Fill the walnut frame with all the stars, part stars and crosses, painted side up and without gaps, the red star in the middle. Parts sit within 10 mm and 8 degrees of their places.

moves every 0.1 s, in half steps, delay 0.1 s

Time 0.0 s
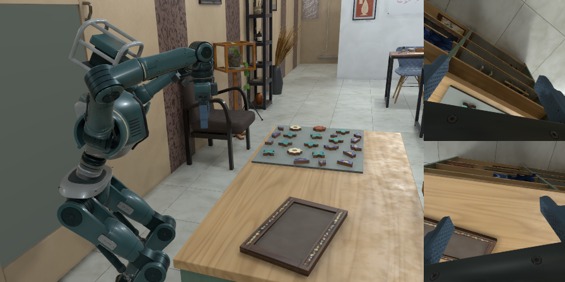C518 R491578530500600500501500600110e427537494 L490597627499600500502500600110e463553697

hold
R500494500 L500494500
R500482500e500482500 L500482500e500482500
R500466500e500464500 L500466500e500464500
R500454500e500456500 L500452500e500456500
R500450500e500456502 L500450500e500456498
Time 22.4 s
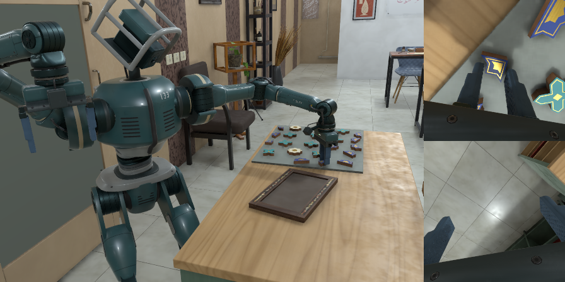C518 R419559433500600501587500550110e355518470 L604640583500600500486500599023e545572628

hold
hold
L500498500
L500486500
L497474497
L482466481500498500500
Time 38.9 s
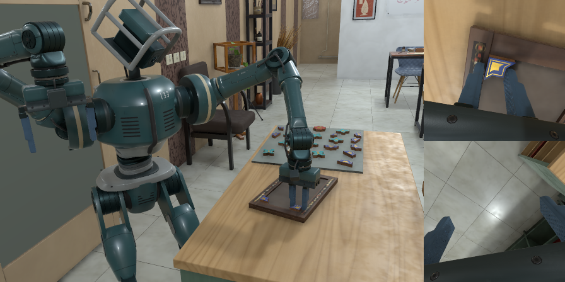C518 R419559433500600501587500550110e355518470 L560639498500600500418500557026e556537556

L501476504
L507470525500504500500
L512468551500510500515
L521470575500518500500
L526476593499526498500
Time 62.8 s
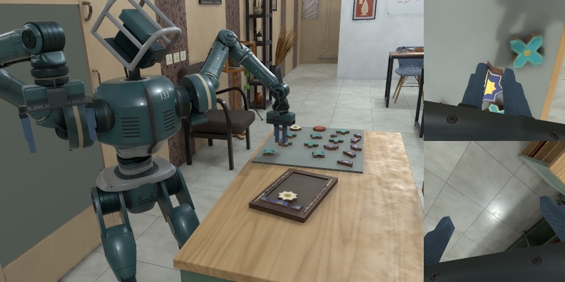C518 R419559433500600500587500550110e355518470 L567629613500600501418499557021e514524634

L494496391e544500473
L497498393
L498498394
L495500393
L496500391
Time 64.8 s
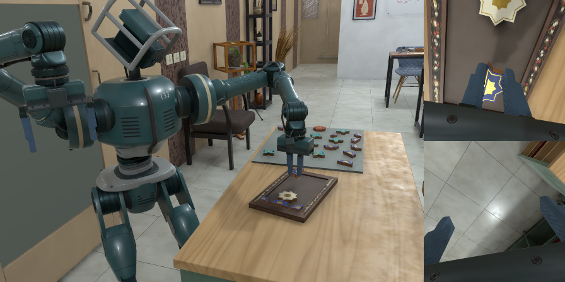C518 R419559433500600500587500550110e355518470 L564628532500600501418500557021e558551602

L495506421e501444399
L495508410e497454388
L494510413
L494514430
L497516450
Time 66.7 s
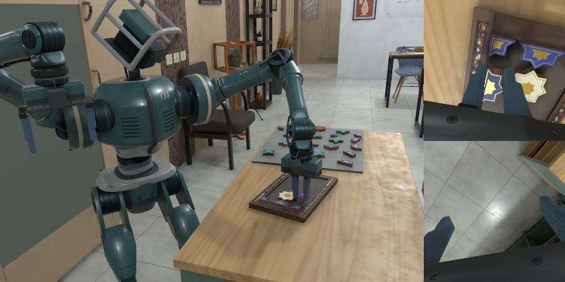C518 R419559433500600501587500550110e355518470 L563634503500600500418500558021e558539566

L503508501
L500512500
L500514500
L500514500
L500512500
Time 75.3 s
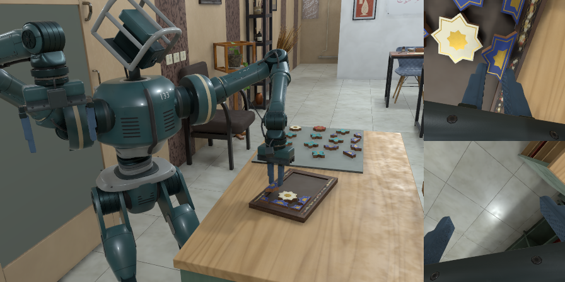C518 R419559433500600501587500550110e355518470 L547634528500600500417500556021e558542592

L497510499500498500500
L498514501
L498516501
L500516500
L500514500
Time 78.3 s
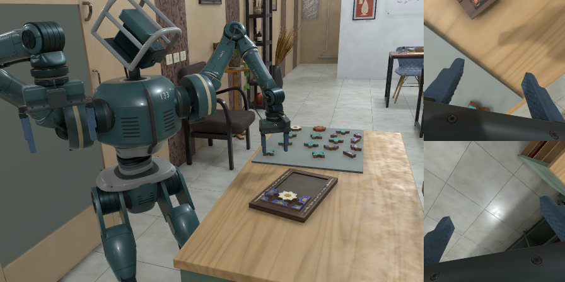C518 R419559433500600501587500550110e355518470 L555627584500600499401500489074e521517623

L499504601500464500500
L498508594502464499500
L494512570501470502500e495484487
L494512543499480503500e538454429
L497506527501488502500e561446393
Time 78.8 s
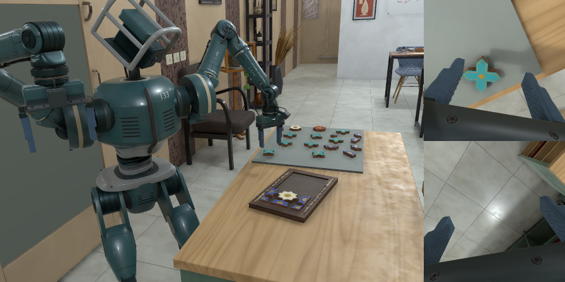C518 R419559433500600500587500550110e355518470 L554629610499600498411498455074e511515627

L501502525504488499500e557464400
L501504525503488497500e532486448
L498508524500490500500e516502490
L497516520498492501500
L498516513
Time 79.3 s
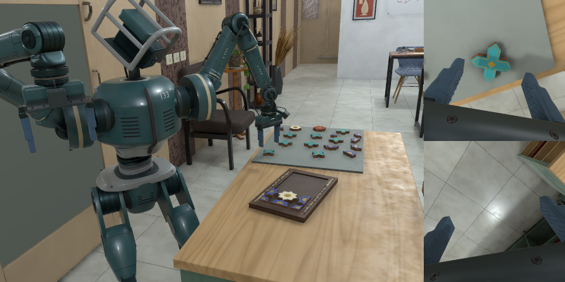C518 R419559433500600501587500550110e355518470 L554631618500600500416500445074e523507609

hold
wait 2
L500500500
L500502500
L500510500500498500500
L502520499
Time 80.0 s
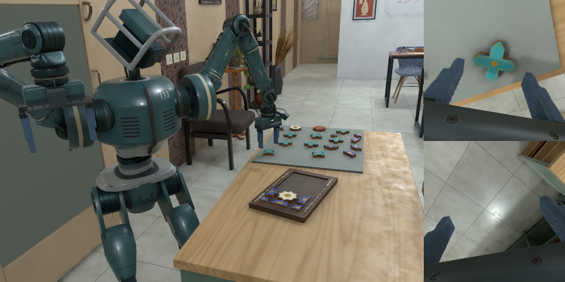C518 R419559433500600501587500550110e355518470 L554633619500600500417500445074e524509611

L502526499500498500500
L502526499
L500520500
L500512500
hold
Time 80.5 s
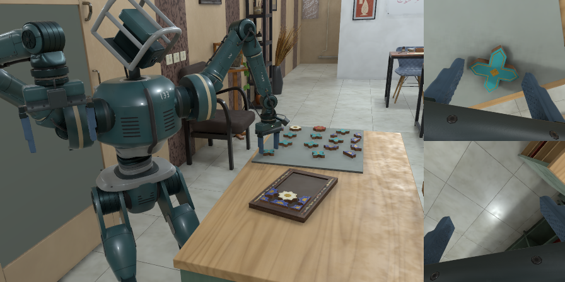C518 R419559433500600501587500550110e355518470 L554639619500600500418500443074e529513612

hold
L500500500500500500460
L500500500500500500460
L500500500500500500460
L500500500500500500460
L500498500500500500490
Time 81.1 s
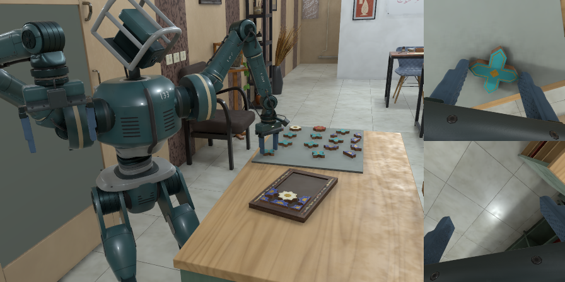C518 R419559433500600501587500550110e355518470 L554639619500600500418500443063e529513612

L500486500500500500490
L501474496500500500490
L502468476500498500500
L504470452
L504478441500496500500
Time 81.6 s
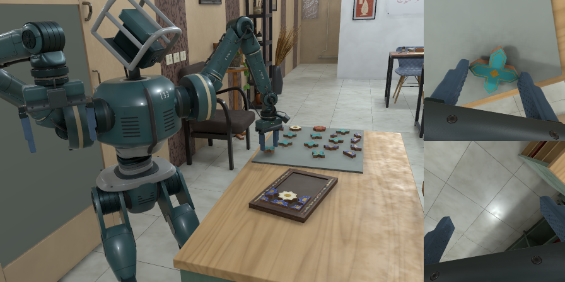C518 R419559433500600500587500550110e355518470 L555634617500600500418500443063e526510610

L503486439500494500500
L503488439498494501500e499490475
L504488428498492501500e489496504
L504488411500490500500e492498507
L501490399500490500500e505498490
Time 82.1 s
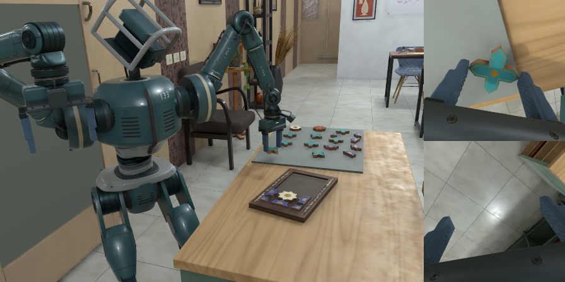C518 R419559433500600501587500550110e355518470 L556630599500600500421500439063e526506602

L498492396500490500500e515498471
L495494393497488499500e520500461
L491496395497488499500e522502456
L491496395498490501500e524504455
L489498395498490501500e523508453
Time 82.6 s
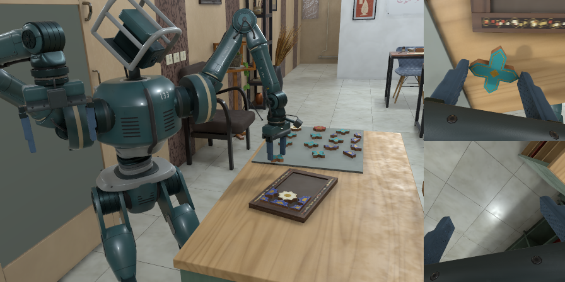C518 R419559433500600500587500550110e355518470 L555628570500600501427501431063e530505592

L486500397498488501500e524510451
L484500397498488501500e527514452
L481502396498488501500e530520455
L479504397498488501500e534528458
L476506400498488501500e536534459
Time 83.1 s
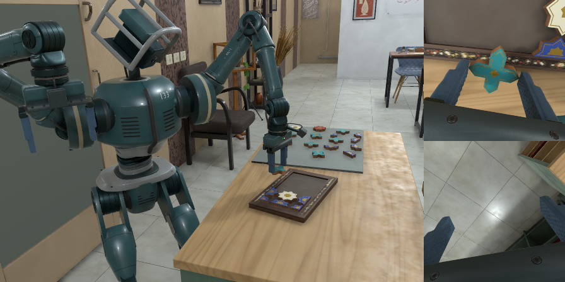C518 R419559433500600500587500550110e355518470 L551627542500600501434501425063e537508578

L476510405498490501500e538538458
L478512416498490501500e534540460
L479514431498490501500e530538466
L484516450498494501500e525536476
L491520469498496501500e522532484
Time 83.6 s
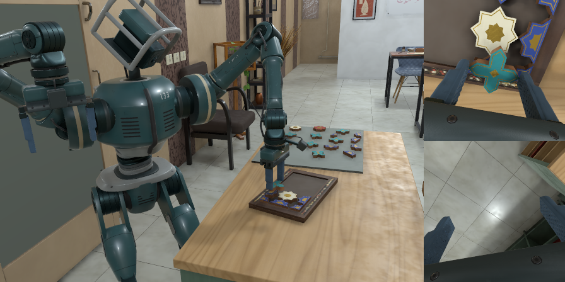C518 R419559433500600501587500550110e355518470 L545630518500600501442501419063e546518566

L494516485e516522492
L498506494
hold
hold
L500500500
L500502500
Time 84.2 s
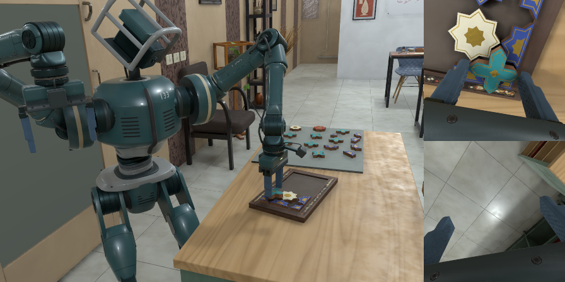C518 R419559433500600501587500550110e355518470 L544633513500600500443500418063e549523564

L500504500e508510504
L500508500e514516508
L500510500e513516506
L499510498e510514503
L499510498e510514503
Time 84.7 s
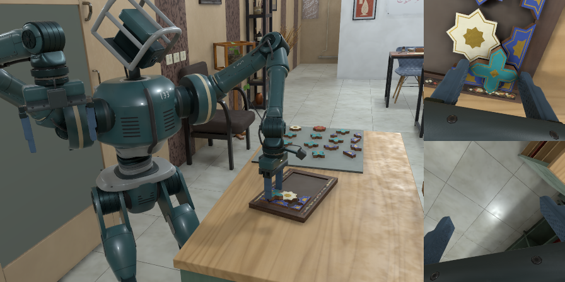C518 R419559433500600501587500550110e355518470 L543635513500600500443500418063e551525565

L500510500e510516505
L501510502e510516505
L500508500e508514505
L499504498500500500510e508512505
L498502501500500500505
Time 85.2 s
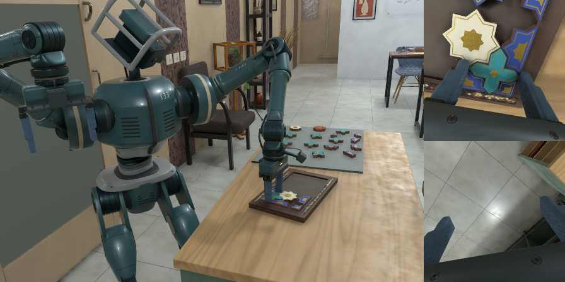C518 R419559433500600501587500550110e355518470 L544637513500600500443500418063e554530566

hold
L500500500
L502498499
L500488500
L501478504
L508472527500498500500
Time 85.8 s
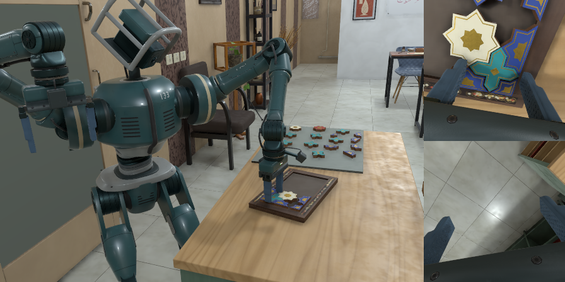C518 R419559433500600501587500550110e355518470 L543636513500600500443500418068e554530567

L516470556500496500506
L523474581500492500500
L527482597500488500500
L526488601502488499500
L526490601502488499500e462488599
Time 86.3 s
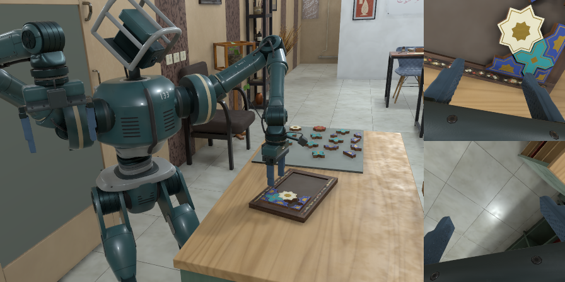C518 R419559433500600501587500550110e355518470 L548630530500600499448499415074e553530590

L528492605502488499500e444466580
L527492607502488499500e434456565
L527494609502486499500e433456555
L530494610502486499500
L529494609502488499500
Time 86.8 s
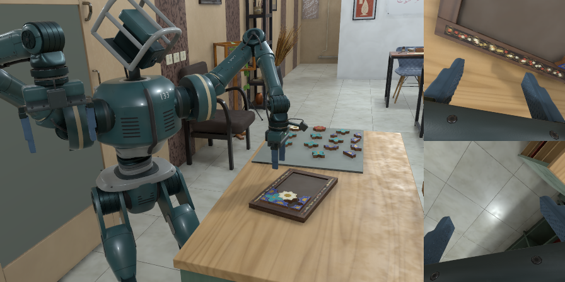C518 R419559433500600501587500550110e355518470 L555628558499600499458499409074e539522612

L531496608502488499500
L528498607502486499500
L529498609502486499500
L528498607502488499500
L528500607502488499500
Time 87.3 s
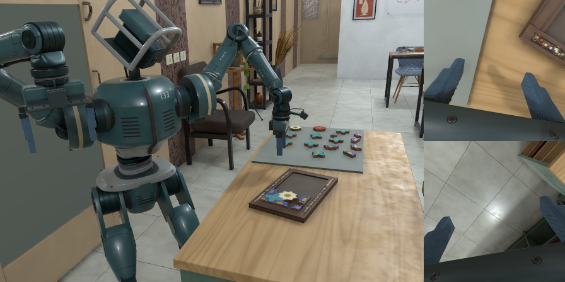C518 R419559433500600501587500550110e355518470 L562627587500600499469499405074e523518624

L527500607502488499500
L527502607502486499500
L528504605502486499500
L528506605502488499500
L526508601502488499500
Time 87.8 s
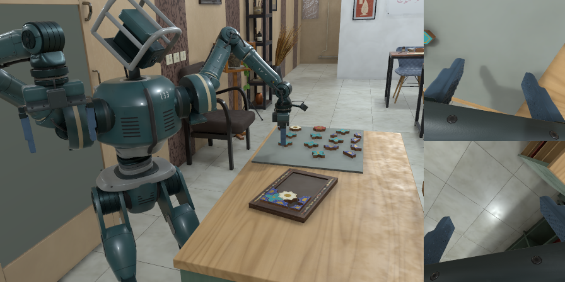C518 R419559433500600501587500550110e355518470 L570627617500600499481499402074e515522632

L523510598501488502500
L520512584500488500500e502536523
L519516570502490499500e504532518
L513516548502494499500
L508518529
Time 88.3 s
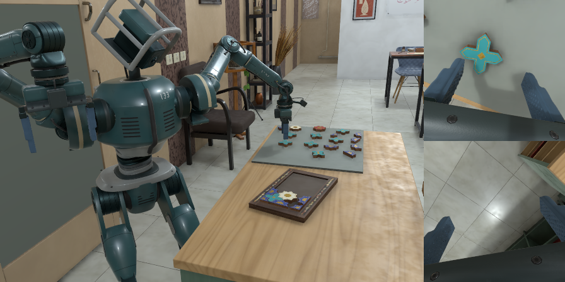C518 R419559433500600501587500550110e355518470 L576630641500600499492499400074e515531639

L503512514502498499500
hold
hold
hold
L499510498
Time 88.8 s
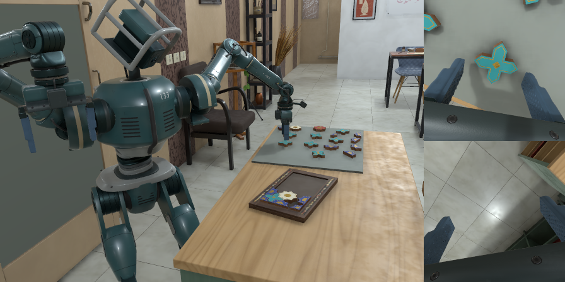C518 R419559433500600501587500550110e355518470 L577633645500600500493500400074e516533639

L501520496
L501524496
L499524498
L500518500
L500512500
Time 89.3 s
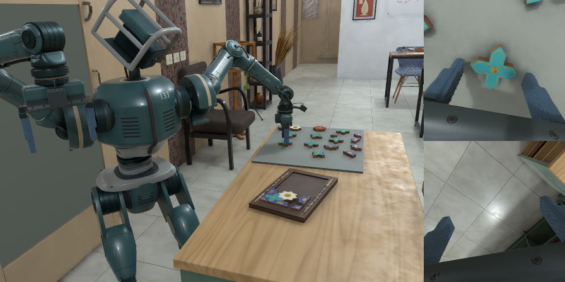C518 R419559433500600501587500550110e355518470 L577638644500600500493500400074e518535639

hold
hold
L500500500500500500460
L500500500500500500460
L500500500500500500460
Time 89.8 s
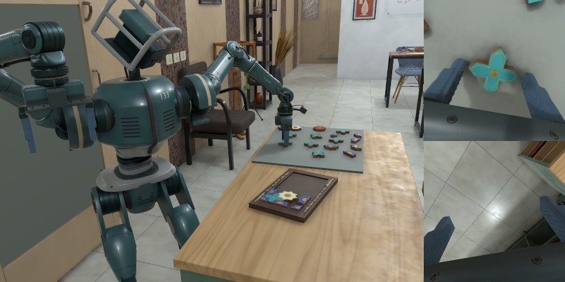C518 R419559433500600501587500550110e355518470 L577639644500600500493500400073e519536639

L500500500500500500490
L500498500500500500490
L500486500500500500490
L499474496
L495470476500502500500
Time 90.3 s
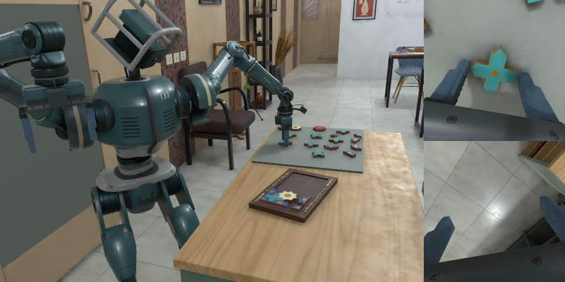C518 R419559433500600501587500550110e355518470 L577638644500600500493500400063e519535639

L493472447498504501500
L491476422500508500500
L486480405500510500500e503470480
L486486397500510500500
L486488397498512501500
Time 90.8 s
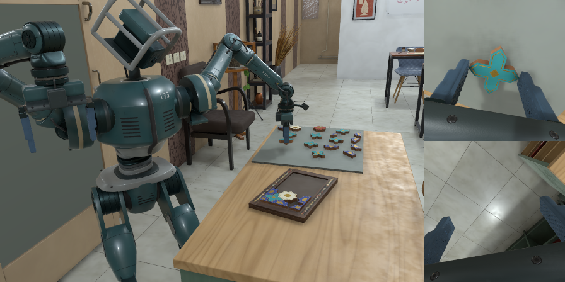C518 R419559433500600501587500550110e355518470 L575632631500600501489501401063e517527635

L486492397498512501500
L486492397498512501500
L485492395498512501500
L485494395500510500500e531496474
L485496395500512500500e535502474
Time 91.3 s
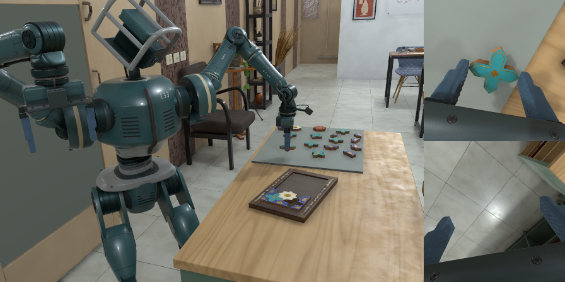C518 R419559433500600500587500550110e355518470 L571628600500600500477500403063e523521627

L486496397498512501500
L486496397498510501500
L486498397498512501500
L486498397500512500500
L485498395500512500500
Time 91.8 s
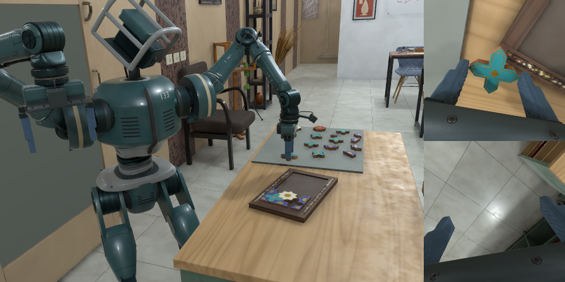C518 R419559433500600500587500550110e355518470 L567627571500600500467500406063e535523618

L486500397498512501500
L487500396497510499500
L488500402497510499500
L488502409498510501500
L489502412498510501500e540532441
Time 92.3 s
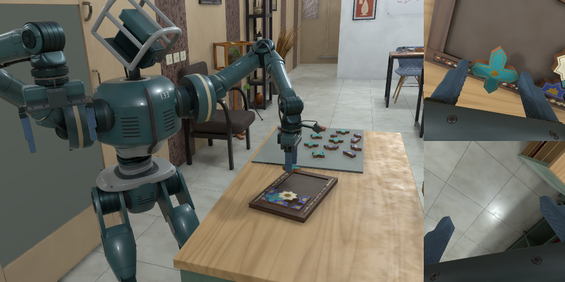C518 R419559433500600500587500550110e355518470 L563627543500600501457501410063e550535607

L488502415498510501500e525492416
L485504414497510499500
L486506409497512499500
L485508407498512501500
L487512418498512501500
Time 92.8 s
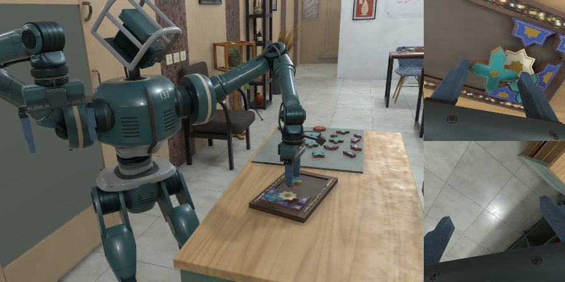C518 R419559433500600500587500550110e355518470 L560629520500600501449501414063e557535584

L489514434498510501500
L492514454
L497514474
L500508487
L501502496500502500500
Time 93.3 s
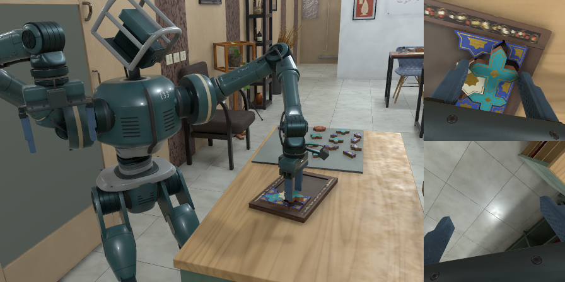C518 R419559433500600501587500550110e355518470 L557632504500600500444500417063e557535566

L500500500
hold
L500500500
L500502500
L500506500
L500510500
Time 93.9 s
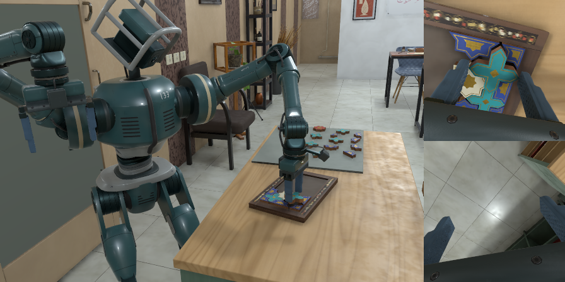C518 R419559433500600501587500550110e355518470 L557633504500600500443500418063e557535565

L500510500
L499510498
L499512498
L500512500
L500510500
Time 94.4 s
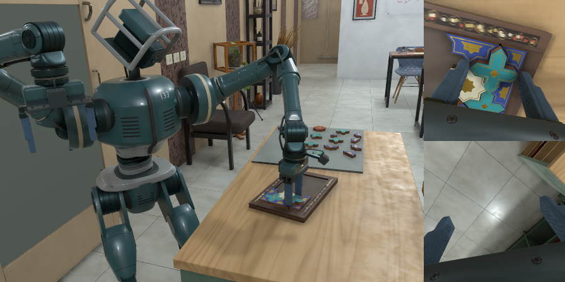C518 R419559433500600501587500550110e355518470 L557636504500600500444500417063e557536564

L500506500
L500504500500500500510
L500502500500500500505
hold
hold
